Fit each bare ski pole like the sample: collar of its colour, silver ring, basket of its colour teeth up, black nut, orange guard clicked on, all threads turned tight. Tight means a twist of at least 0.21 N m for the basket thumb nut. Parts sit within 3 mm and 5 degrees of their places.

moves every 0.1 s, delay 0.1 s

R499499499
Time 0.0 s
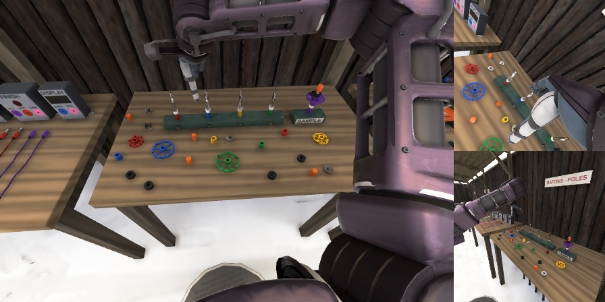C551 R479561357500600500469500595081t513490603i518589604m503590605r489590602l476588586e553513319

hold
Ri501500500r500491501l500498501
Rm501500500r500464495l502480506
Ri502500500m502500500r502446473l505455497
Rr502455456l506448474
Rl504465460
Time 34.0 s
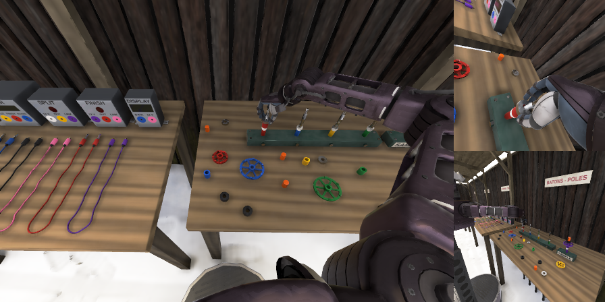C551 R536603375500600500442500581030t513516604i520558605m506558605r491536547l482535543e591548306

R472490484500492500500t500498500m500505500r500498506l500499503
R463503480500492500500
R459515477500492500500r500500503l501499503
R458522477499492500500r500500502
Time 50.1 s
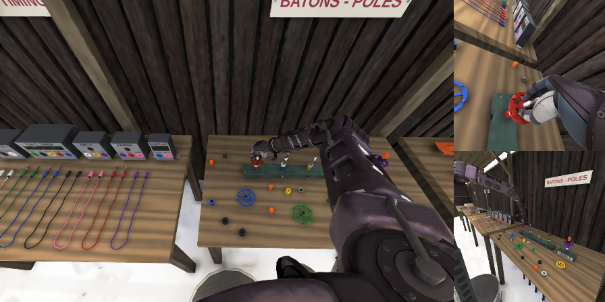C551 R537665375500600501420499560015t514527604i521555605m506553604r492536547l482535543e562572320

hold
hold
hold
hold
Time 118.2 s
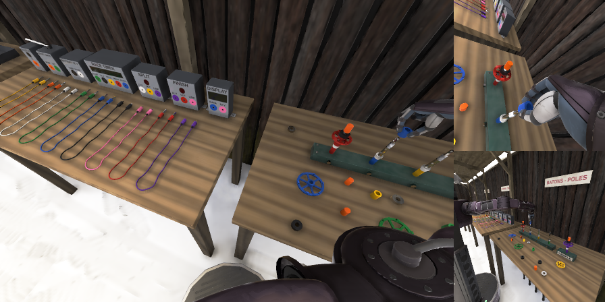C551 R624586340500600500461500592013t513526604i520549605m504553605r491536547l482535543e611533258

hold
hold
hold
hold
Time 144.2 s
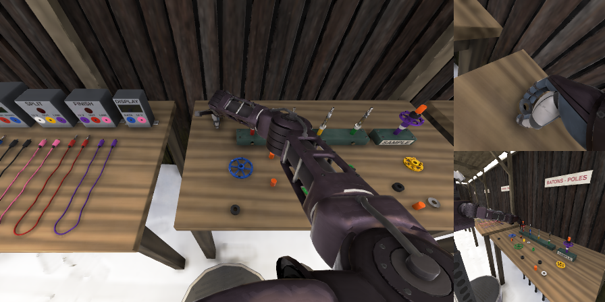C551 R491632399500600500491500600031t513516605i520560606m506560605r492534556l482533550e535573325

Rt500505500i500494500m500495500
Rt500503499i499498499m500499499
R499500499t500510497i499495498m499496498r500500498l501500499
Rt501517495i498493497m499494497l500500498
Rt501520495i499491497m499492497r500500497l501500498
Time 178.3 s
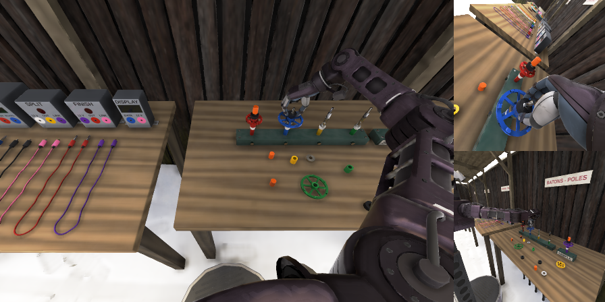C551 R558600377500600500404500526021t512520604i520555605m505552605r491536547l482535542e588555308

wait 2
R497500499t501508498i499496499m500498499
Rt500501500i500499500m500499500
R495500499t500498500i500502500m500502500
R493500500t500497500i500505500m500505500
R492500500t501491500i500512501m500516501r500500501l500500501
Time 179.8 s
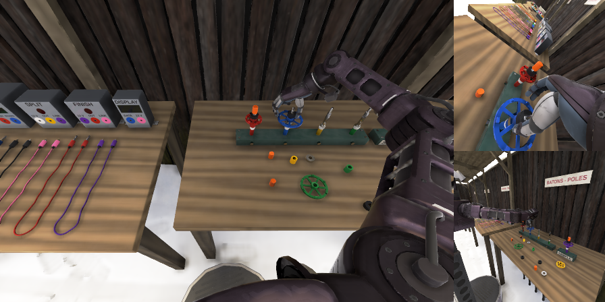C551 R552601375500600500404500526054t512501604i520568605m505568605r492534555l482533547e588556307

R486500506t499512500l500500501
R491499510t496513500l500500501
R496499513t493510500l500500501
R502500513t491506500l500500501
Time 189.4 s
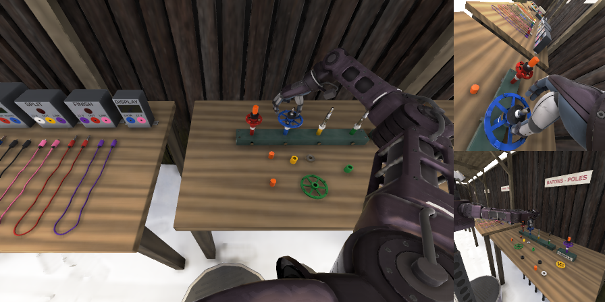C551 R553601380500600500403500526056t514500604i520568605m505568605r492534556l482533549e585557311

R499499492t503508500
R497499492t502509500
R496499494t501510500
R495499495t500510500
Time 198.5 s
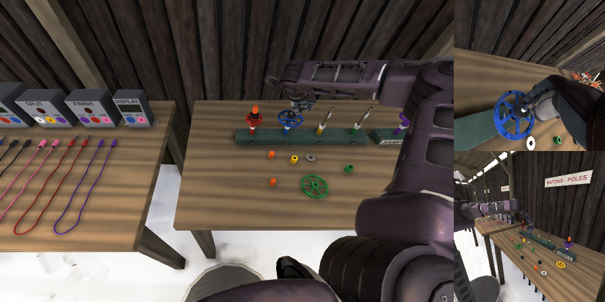C551 R560600376500600500578500563000t502544598i519549605m506546605r491536547l482535543e584537311

Rt511513494m496487493
Ri496486494m496486493
R494499499
Rt510509495i497489495m496489494
Rt509493502i499500499m498500498r500500503l500500501
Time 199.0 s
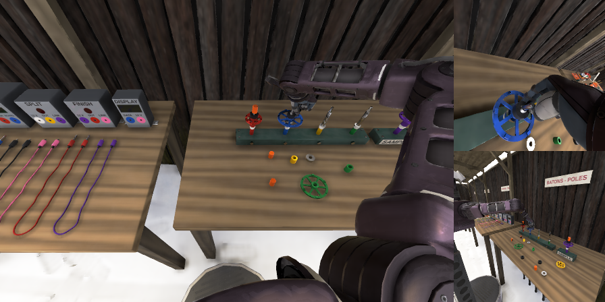C551 R560601377500600501578499563000t504544598i521547605m507547605r491536547l482535543e583537311

Rt507474505i500513500m501515501r500498507l501498505
Rt505468505i500518500m501519501l500499504
Rt506463506i500518500r500499503l500499503
Rt508459506i499510500m499509500r500500502l500500501
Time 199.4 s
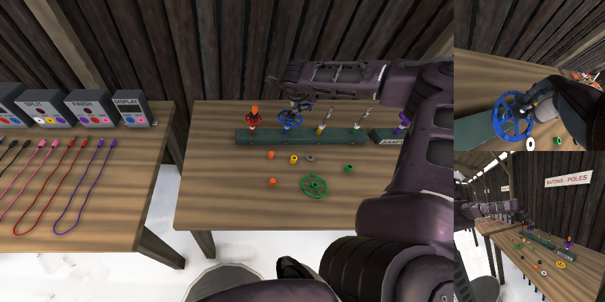C551 R560601377500600501578499563000t505543597i520552605m506554606r491534551l482534546e583537311

Rt511456506r500500502l500500501
Rt514453505m499500499l500500501
Rt517450503l500500501
Rt519448501m500499499l500500501
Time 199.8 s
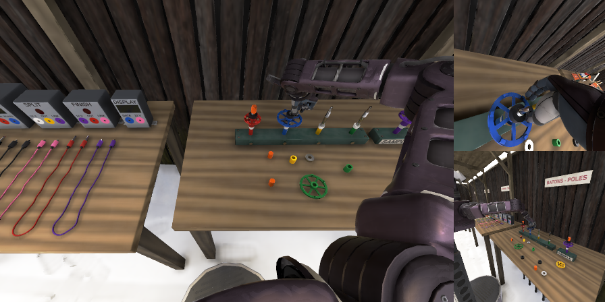C551 R561600377501600501578499563020t506534598i520566605m505567606r491534555l482533548e583537311

R484502495t521448500
R478502494t521449499l501500501
R476503495498487501500t521450499
R477503496498467501500t521450499
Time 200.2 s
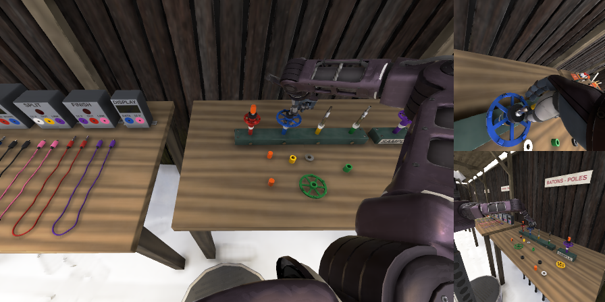C551 R560600377501600501578499563018t507536600i519566605m505566605r491534555l482533549e582536311

R479503496498451501500t521450500
R482503495498446501500t525451500l500499501
R486506494499446500500t528457499
R500504500500449500500t500504500
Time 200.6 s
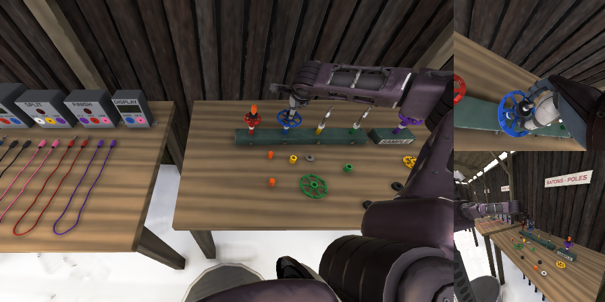C551 R556600376501600499530501595053t519501605i519566605m505566605r491534555l482533549e591539304

R506502500500451501500t488519503
R504500500500454501500t487520503
R500499500500456500500t492512500
R498499500500455500500t496506500
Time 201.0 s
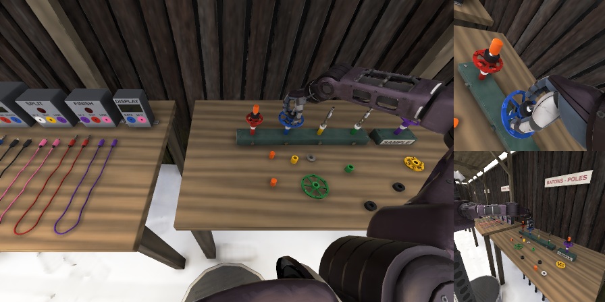C551 R557601376501600499469501595049t519504605i519566605m505566605r491534555l482532550e597542298

R498499500501454500500
R499499500501463501500t499501500
R498499499501481501500
R498499498500494501500
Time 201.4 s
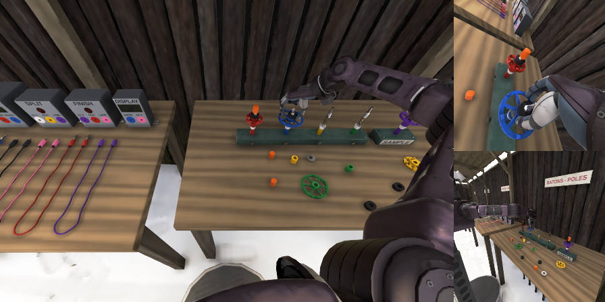C551 R557601376501600500416501555040t513513605i519566605m505566605r491534555l482532550e594544302

R499499498500499500500
hold
hold
R499499499
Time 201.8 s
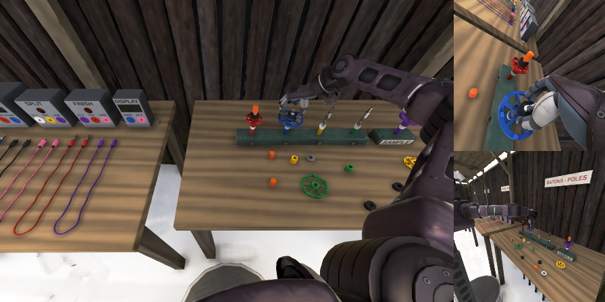C551 R557600376500600500414500550040t513513604i519566605m505566605r491534555l482532550e593545303

Rt500505500i500495500m500495500
R502499499
R504499499m500495500
R503500499t500504500i500496500m500495500
Rt500504500i500496500m500495500
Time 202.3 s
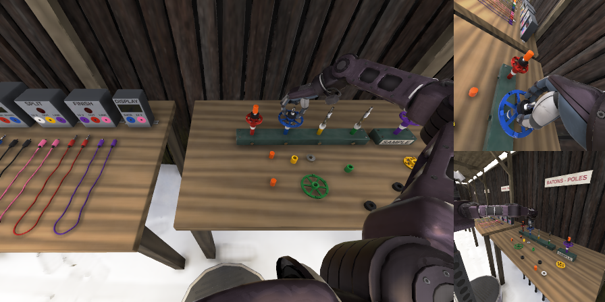C551 R558600376500600500414500550032t513517604i519562605m505561605r491534555l482532550e594545303

Rt500504500i500496500m500495500
R499499499t500504500i500496500m500495500
Rt500499500i500496500m500499500
Rt500505499i500499500m500497499
Rt501517495i499494498m500492496r500500498l500501498
Rt502528490i499489496m499487494l501500498
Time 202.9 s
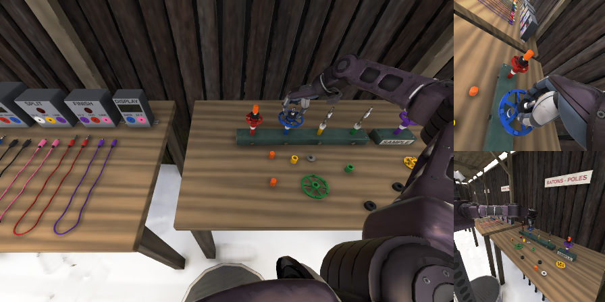C551 R558601376500600500414500550024t513520604i520557605m505556605r491534555l482533550e594545303

Rt503530489i499487496m499486494r500500497
Rt502526491i499488497m499487495l501501498
Rt501520494i499491498m500489496r500500498l501500498
Rr500500498
R499499499r500500498l500500498
Rr500500498
hold
Rr500501498l500500498
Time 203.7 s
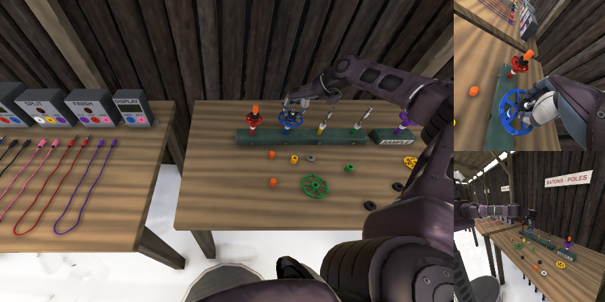C551 R558601376500600500414500550022t514522604i520556605m505556605r492533550l482533545e594545303

hold
hold
R498499499t500520493r500501498l500501499
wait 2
R498499499500511500500
R499499499500521499500
R499499499500526500500
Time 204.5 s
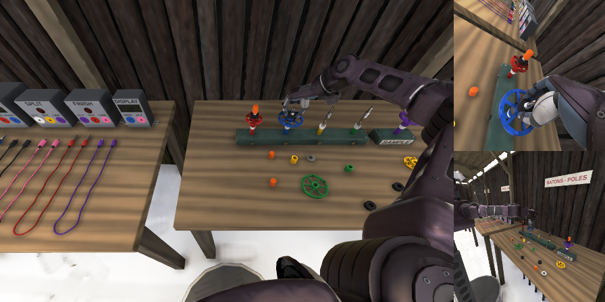C551 R558601376501600500416500555022t513521604i520555605m505555605r492535547l482534543e594545302

R500499499500527500500
R500499500500527500500t507524492i498491497m500487495r500501499l500501500
R500499500500528500500t510526491i498490497m499485494
R501499500500528500500t512529489i497490496m499483493
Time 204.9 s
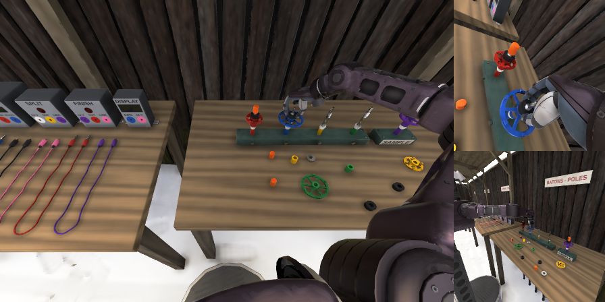C551 R558601376501600500442501581021t506522604i521554605m506557606r492535547l482534543e598544298

R501499500500527500500t513529489
R502499501500521500500t515528489m498482492
R502499501500515500500t517528489
R503499500500512499500t518529488
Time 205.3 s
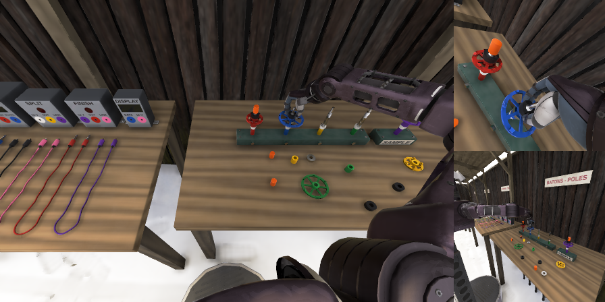C551 R558601376500600500472500596020t504522603i520553604m508557606r492536547l481535543e599543297

R499499499500510499500
R498499499500510499500t516528489i498487496m498485494
R498499499500510500500
R498499499500510500500
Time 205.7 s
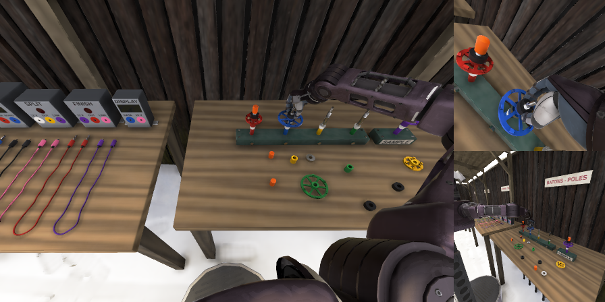C551 R558601376501600500485500599019t507523603i520555605m506555605r492536547l481535543e598543298

R498499499500509500500t518528488e498497502
R499499499500499500500
Rt520529487i497487495m499486493
hold
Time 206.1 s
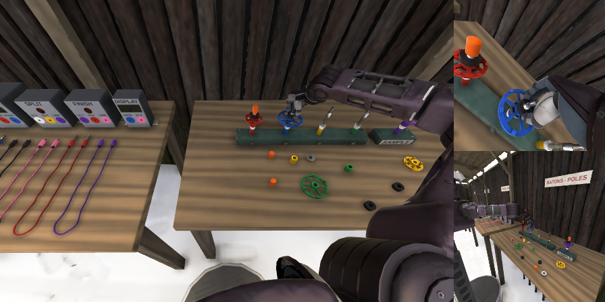C551 R558601376501600500494500600019t506523603i520555605m505555605r492536547l481535543e597543298

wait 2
Rt515522492i498490497m499489496
R498497499500500500500t506508499i499496499m500496499
R498490499500495500500t500499500i500501500m500501500
R498481499500490500500t500497500i500503500m500503500
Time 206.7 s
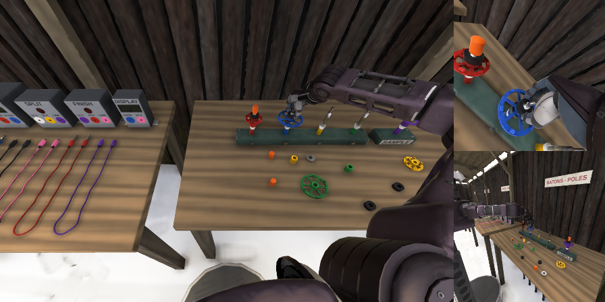C551 R558600376501600500491500600020t507523604i520555605m505555605r492536547l481535543e597543298

R497469498500488500500t500496499i500505500m500505499
R497464496500487500500t502491500i500508500m500509500r500499503l501498502
R494468491500487500500t504493500l500499502
R490477485500487500500t504495501i500504500r500498506l501498505
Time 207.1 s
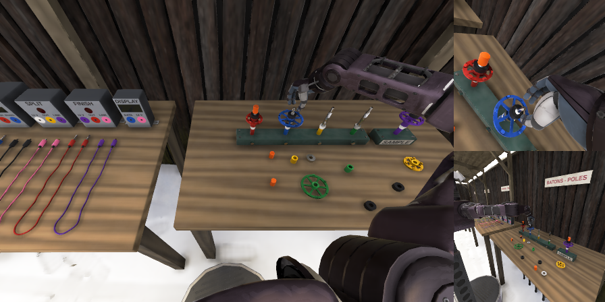C551 R558590376500600500475500597029t508518603i520560605m505560605r492536547l482535543e599541296

R482492474499487500500t503498501m500502500r500500504
R476505467500486500500t502500501r500500503
R475521465500486499500r500500502
R477532468499486500500l500500502
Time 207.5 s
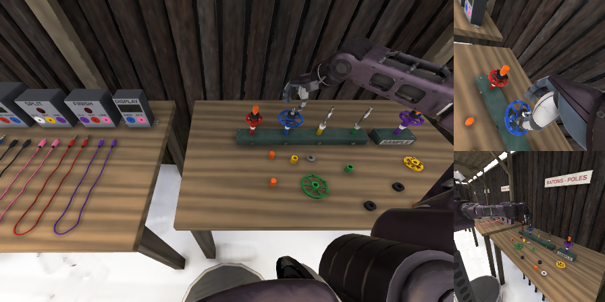C551 R551585367500600501457500590039t512513604i520564605m505564605r492535553l482533548e602542292

R482541476499487500500r500500502
R487546483499487500500
R491546488500487500500r500500501
R494544492500486501500r500499501
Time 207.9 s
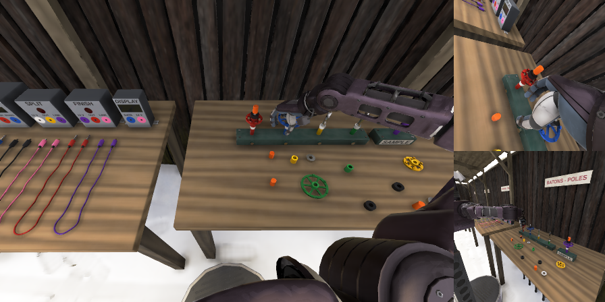C551 R544601357501600500440501580038t512514605i520564605m505565605r492534555l482533550e603546291

R496537496500487501500
R498530498500487500500
R498522498500487500500
R499515499500488500500
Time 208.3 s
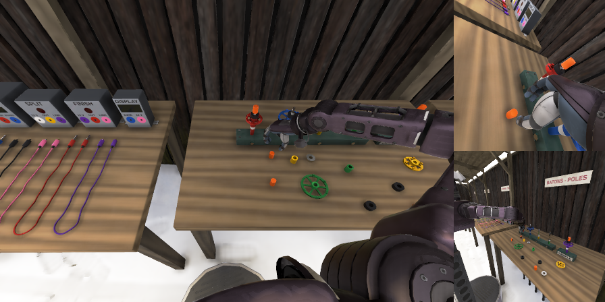C551 R542617354500600500426500567038t512514605i520564605m505565605r492534556l482533550e601548294

R499508500501492500500e497499506
hold
hold
hold
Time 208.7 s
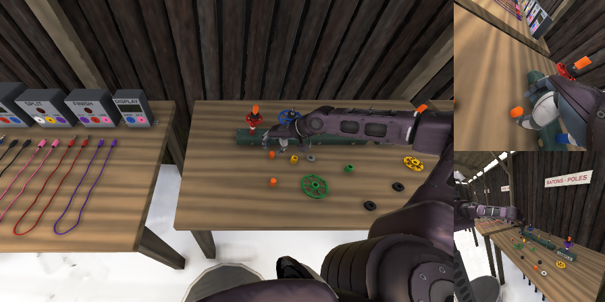C551 R542621354500600501419500558038t512514605i520564605m505565605r492533556l482533550e599548296

hold
hold
hold
R500500498499500500500
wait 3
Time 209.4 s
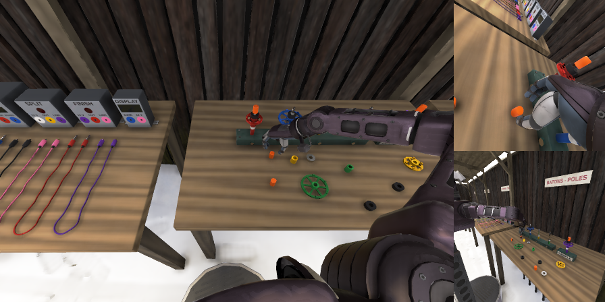C551 R542622354500600500419500558038t512514605i520564605m505565605r492533556l482533550e599548296

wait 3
R500508500t500506500i500496501m500495500
R500516500
R500518500t500506500i500495500m500495500
R499514499t500505500i500494500m500495500
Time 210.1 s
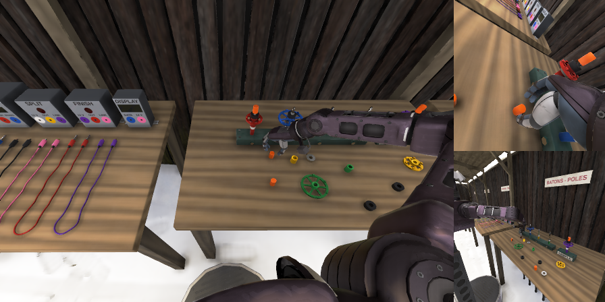C551 R542625354500600500419500558031t512518605i520562606m505561605r492533556l482533550e598549297

R499508499t500505500i500493500m500495500
Rt500505500m500495500
Rt500505500i499494500m500495500
Rt500505500i499493500m500495500
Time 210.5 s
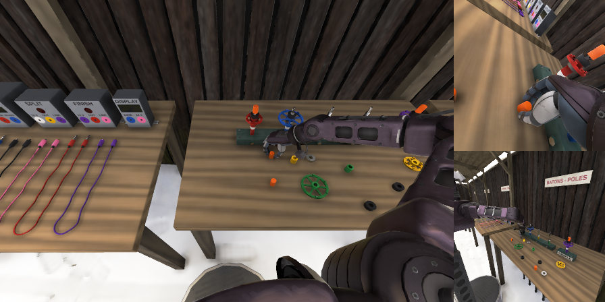C551 R543629354500600500419500558019t513523605i520555606m505556605r492533556l482533550e597550298

Rt500506500i500493500m500495500
Rt500501499i500498499m500495500
Rt500504499i500497499m500499500
Rt501510497i499495498m500497498r500500499l500500499
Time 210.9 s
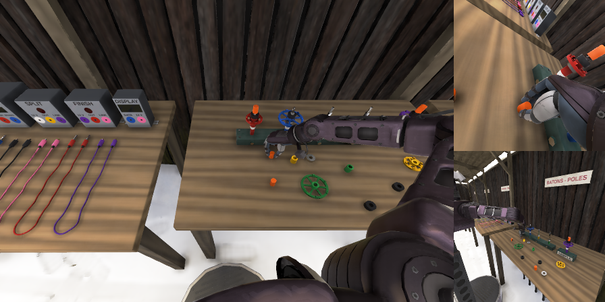C551 R542629354500600500419500558012t512526605i520550606m505552606r492533556l482533550e597550298

Rt502516495i499493498m500496497r500500497l500500498
Rt502517495i498492498m500494497l501500498
Rt502515495i498492497l501501498
Rm499493497r500500498l501501498
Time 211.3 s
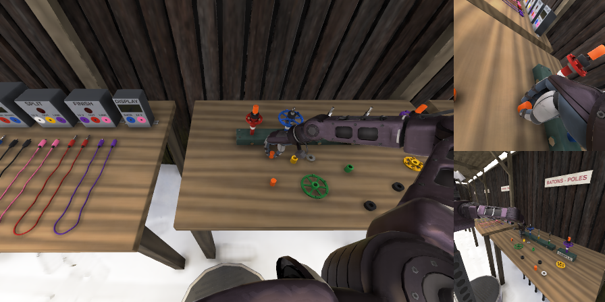C551 R543629354500600500419500558010t512527605i520549606m505551605r492533554l482533549e597550298

R499498499r500500498
R499489499r500500498l500500498
R499478499
R499464499r500500498l500500498
